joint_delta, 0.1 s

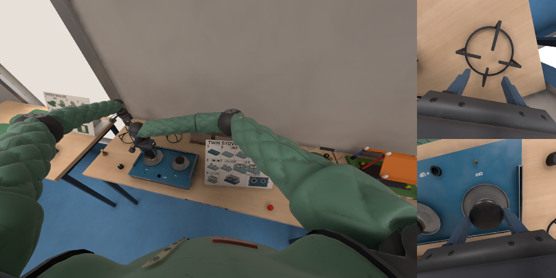R joints 69 -7 -100 70 -108 76 -85, 691 341 118, 0 0 -100, 25 97 0, 71. L joints 75 38 -107 43 101 -63 -52, 966 552 87, 0 -1 -100, 83 55 0, 70. Torso joints 883. Base. Head -4 49. Camera 147 3 858, 65 -5 -76, -7 -100 1

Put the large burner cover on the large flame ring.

R500499499500499501501490 L499499501498501499498460 B500500500
